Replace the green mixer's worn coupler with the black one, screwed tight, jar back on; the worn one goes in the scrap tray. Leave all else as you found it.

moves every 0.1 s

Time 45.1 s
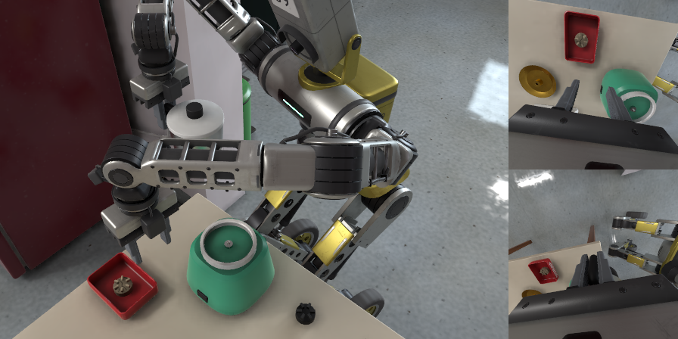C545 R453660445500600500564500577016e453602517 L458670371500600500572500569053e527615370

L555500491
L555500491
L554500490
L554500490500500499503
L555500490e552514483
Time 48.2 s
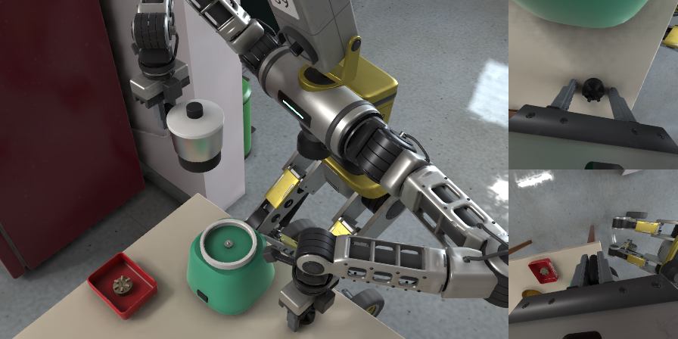C545 R453660445500600500564500577016e453603517 L525710361500600500572500569046e597653351

L501502500500500500460
L501501500500500500490
L501501500500500500490
L500501500500500500490
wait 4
L501492500
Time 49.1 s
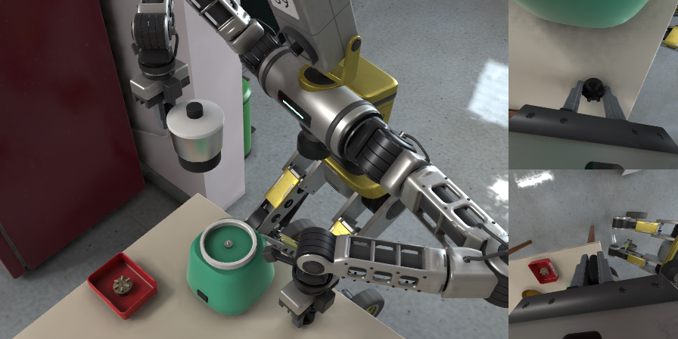C545 R453660445500600500564500577016e453603517 L525710362500600500572500569036e597653351

L501481500
L500467500
L499458499
L500452500
L500450500
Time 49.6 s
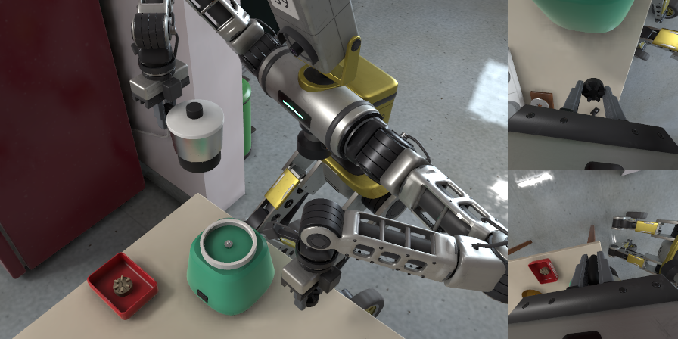C545 R453660445500600500564500577016e453603517 L525690361499600500572501569036e596650351

L499449501
L497452502
L490461506
L481471511500502500500
L470483518500503500500
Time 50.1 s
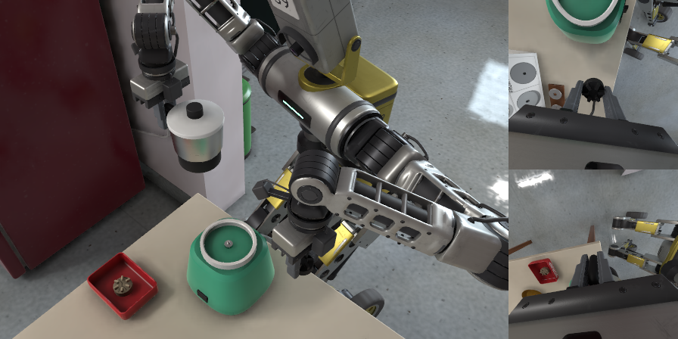C545 R453660445500600500564500577016e454603517 L519669365500600500574501568036e588639350

L461493522500504500500
L457498525500504500500
L456499526501504500500
L456500526501504501500
L458501524500504501500
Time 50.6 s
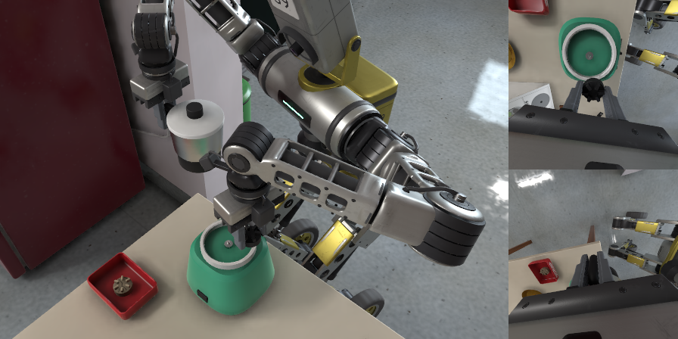C545 R453660445500600500564500577016e454602517 L497668378500600500578500562036e565626351

L468505518500504501500e467488507
L479510512500503501500e479494504
L489514506500502501500
L495515503
L498509500500501500500
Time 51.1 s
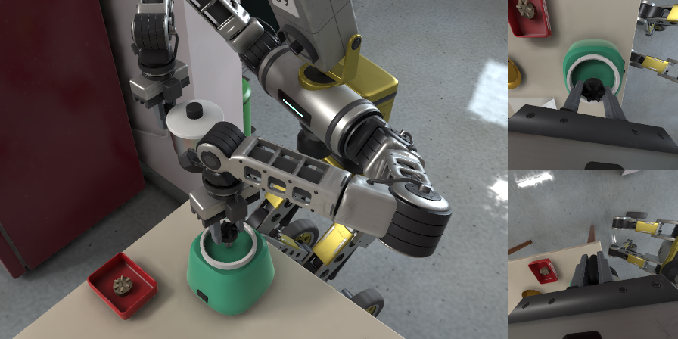C545 R453660445500600500564500577016e453602517 L488674382500600500581500559036e554623353

L500504500
hold
hold
L500499499
hold
L500500500
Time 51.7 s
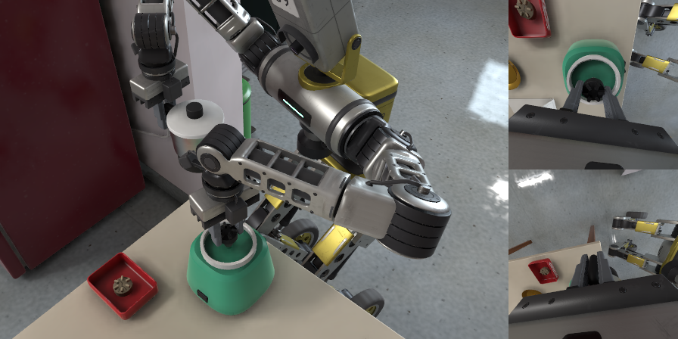C545 R453660445500600500564500577016e453602517 L488674382500600500581500559036e554624353

L500505500500498500500
L501509500500496500500
L501509499
L500507500
L500507501500499500500
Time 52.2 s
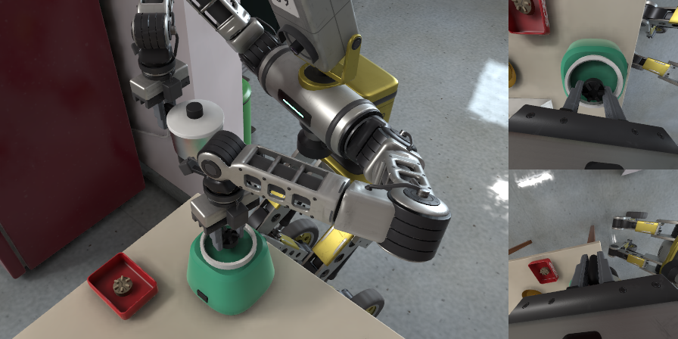C545 R453660445500600500564500577016e453602517 L488677382500600500579500561036e554625352

L500506500500503500500
L500504500500523500500
L500501499500544500500
L500501499500555500500
L500501499500557500500e500507497
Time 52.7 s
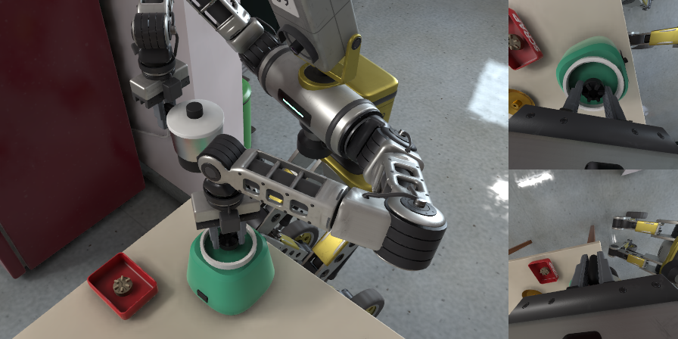C545 R453660445500600500564500577016e453602517 L488679382500600500599500514036e553628351

L500501499500558500500
L499501499500558500500
L499501499500557500500
L500501499500557500500e498507498
L500501499500557500500
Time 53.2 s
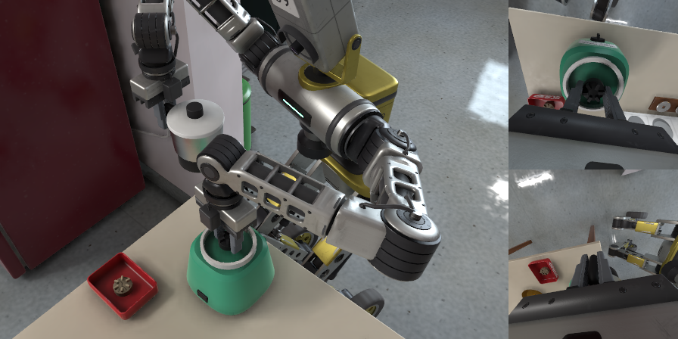C545 R453660445500600500564500577016e453602517 L488679382500600500569500428036e552632349

L500501499500557500500
L500501499500557500500
L499501499500558501500e499506498
L500501499500558500500
L500501499500557500500
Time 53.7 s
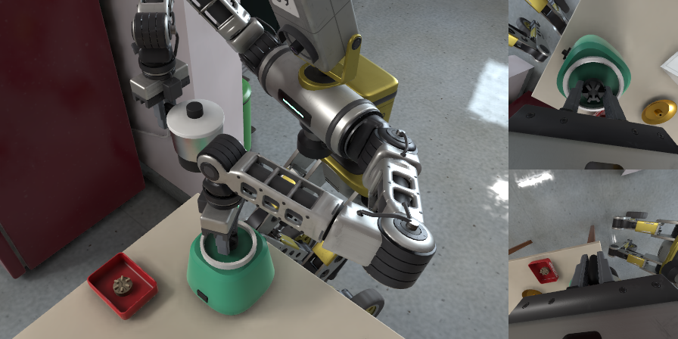C545 R453660445500600500564500577016e453602517 L488679382500600500462500408036e551636348

L500501499500557500500
L500501499500557500500e498506499
L500501499500557500500
L500501499500557500500
L500501499500557500500
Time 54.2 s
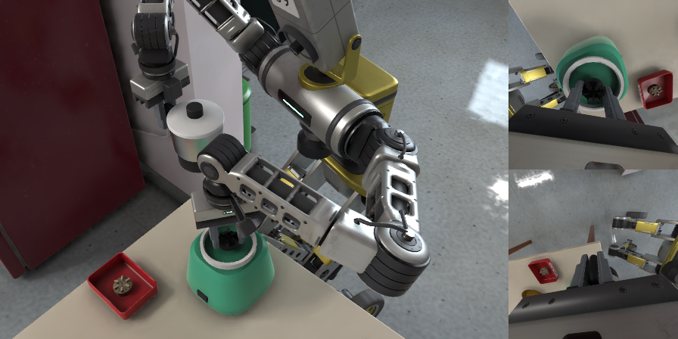C545 R453660445500600500564500577016e453602517 L488679382500600500401500486036e549640348

L500501499500557500500e499505499
L500501499500558500500
L500501499500558500500
L500501499500557500500
L499501499500557500500e499505499
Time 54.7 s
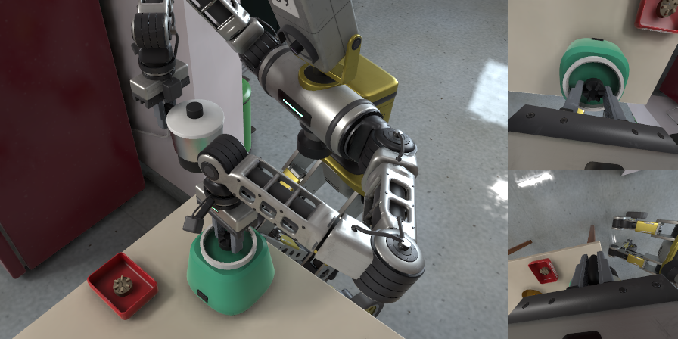C545 R453660445500600500564500577016e453602517 L488679382500600500439500579036e548643347

L499501499500557500500
L500501499500553500500
L500501499500534500500
L499501499500513500500
hold
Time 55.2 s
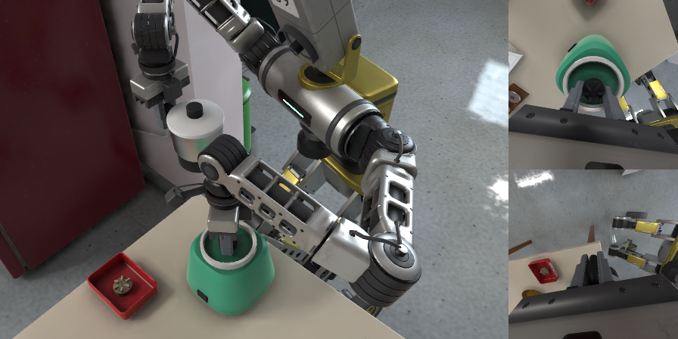C545 R453660445500600500564500577016e453602517 L488679382500600500507500600036e548645347

hold
L500500500500500500500
hold
hold
hold
L500500500500500500511
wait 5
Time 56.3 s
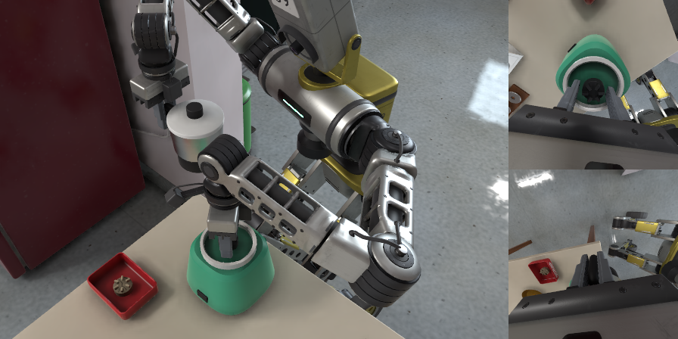C545 R453660445500600500564500577016e453602517 L488679382500600500507500600047e547645347

L500500500500498500500
L500501500500480500500e504490501
L500501500500459500500
L500500500500446500500e505489501
L500500500501443500500
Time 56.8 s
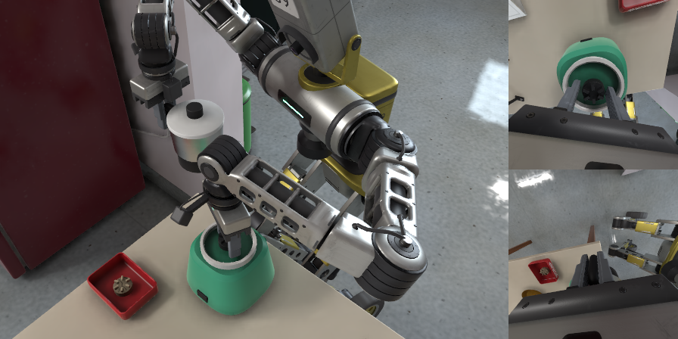C545 R453660445500600500564500577016e453602517 L488680382500600500449500586047e549642347

L500499500500443500500
L500500500500443500500
L500500500500443500500e503492501
L500500500500443500500
L500500500500443500500
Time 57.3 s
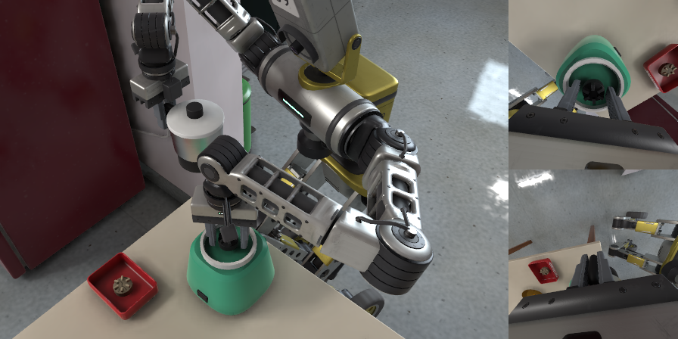C545 R453660445500600500564500577016e453602517 L488679382500600500400500499047e550638348

L500500500500443500500
L500500500500443500500e503492502
L500500500500443500500
L500500500500443500500
L500499500500443500500
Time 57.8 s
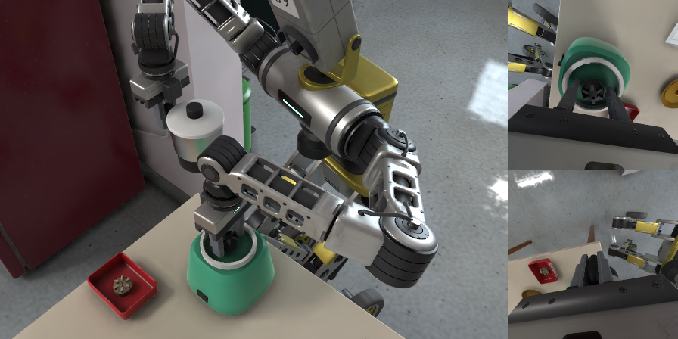C545 R453660445500600500564500577016e453602517 L488680382500600500451500413047e551635349

L500500500500443500500e502490503
L500500500500443500500
L501500500500443500500
L501500500500443500500
L500499500500443500500e503491503
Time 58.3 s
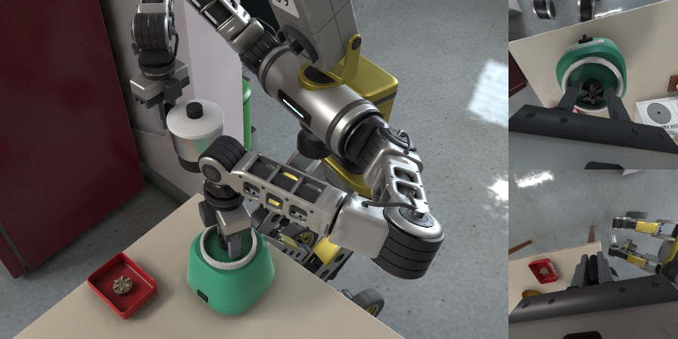C545 R453660445500600500564500577016e453602517 L488679382500600500551500414047e553631350

L500500500500443500500
L500500501500442500500
L500500500500443499500
L500500500500443499500e502489504
L500500500500443500500
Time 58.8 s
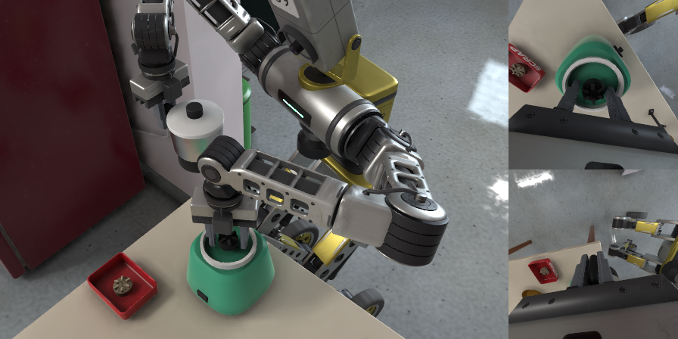C545 R453660445500600500564500577016e453602517 L488680382500600500600500501047e554626352

L500499500500443500500
L500500500500444500500
L500500500500462500500
L500500501500484500500
L500500500
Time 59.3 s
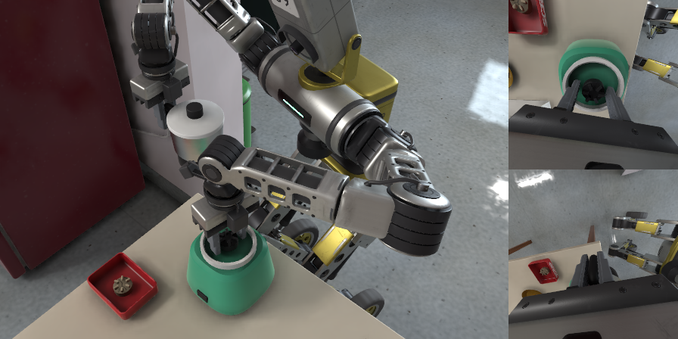C545 R453660445500600500564500577016e453602517 L488679382500600500578500562047e554623353

L500500500500500500460
L500500500500500500460
L500500500500500500463
hold
L500500500500502500500
L500500500500519500500e500500500
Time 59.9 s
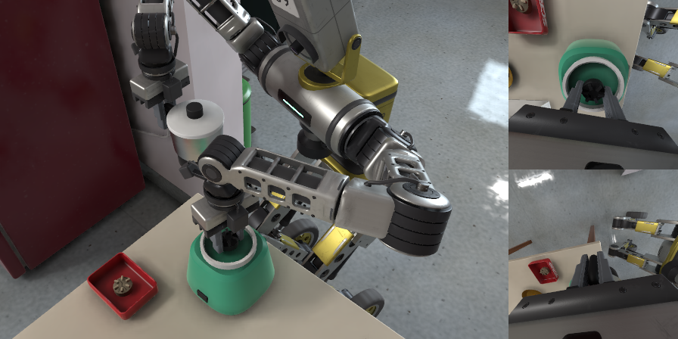C545 R453660445500600500564500577016e453602517 L488679382500600500579500562036e554623353

L500500500500541500500
L500500500500554500500
L500500500500557500500
L500500500500557500500
L500500500500557500500e499507497
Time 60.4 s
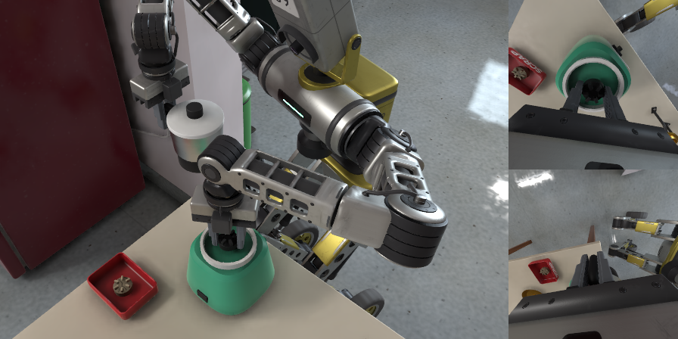C545 R453660445500600500564500577016e453602517 L488680382500600500597500476036e553627351

L501500500500557500500
L501500500500557500500
L501500500500557500500
L501500500500557500500e499506498
L501500500500557500500
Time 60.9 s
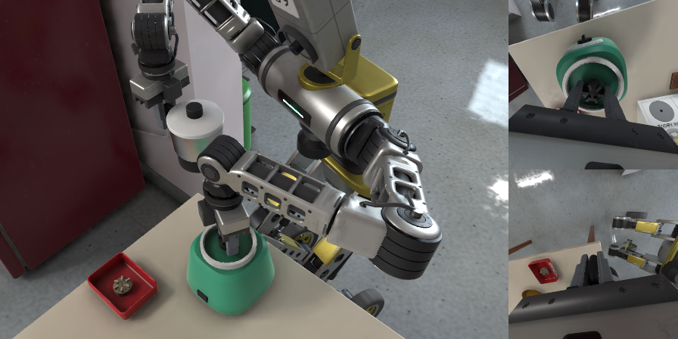C545 R453660445500600500564500577016e453602517 L488680382500600500528500404036e552631350

L501500500500557500500
L501500500500558500500
L501500499500558500500e499506498
L501500499500557500500
L501500499500557500500
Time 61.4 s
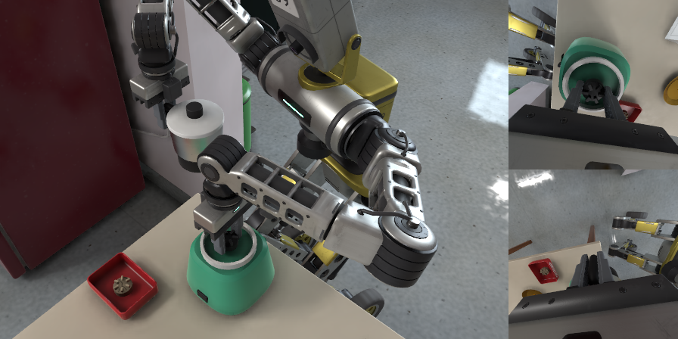C545 R453660445500600500564500577016e453602517 L488680382500600500438500421036e551635349

L501500499500557500500
L501500499500557500500e499505499
L501500499500557500500
L500500499500557500500
L500500499500557500500
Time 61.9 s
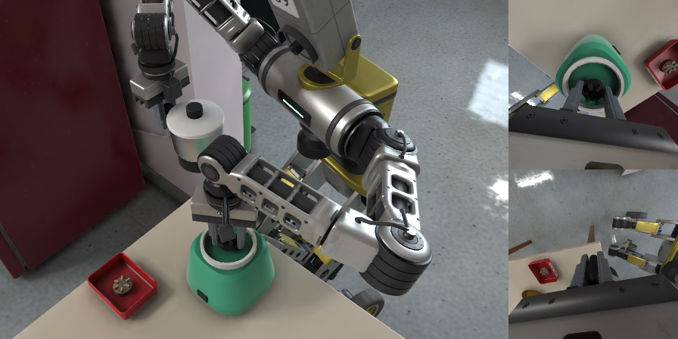C545 R453660445500600500564500577016e453602517 L488680382500600500403500524036e550639348

L500500499500557500500e499505499
L500500499500557500500
L500500499500557500500
L500500499500557500500
L500500499500556500500e499504499
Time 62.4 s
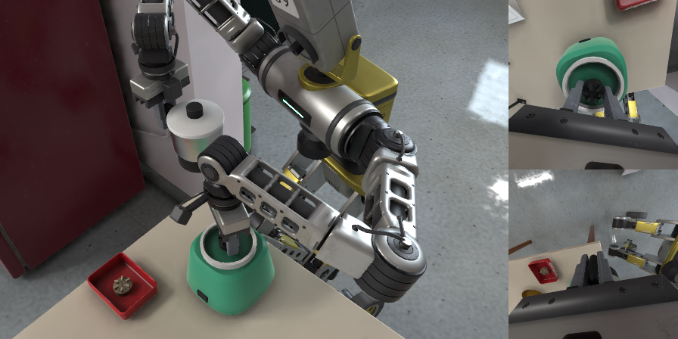C545 R453660445500600500564500577016e453602517 L488680382500600500472500596036e549643347

L500500499500538500500
L500500499500516500500
hold
hold
L500500500500500500512
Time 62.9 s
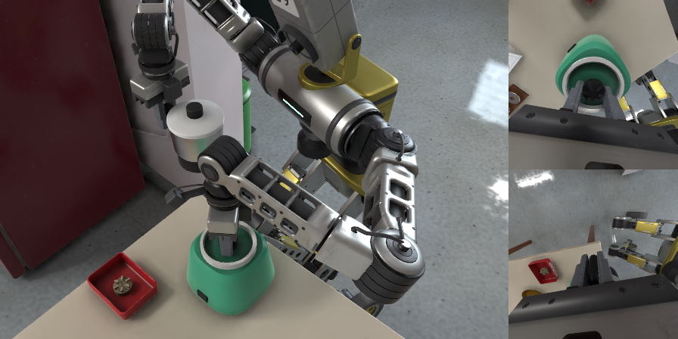C545 R453660445500600500564500577016e453602517 L488680382500600500507500600036e548643347

hold
hold
L500500500
L500500500500498500500
L500500500500481500500
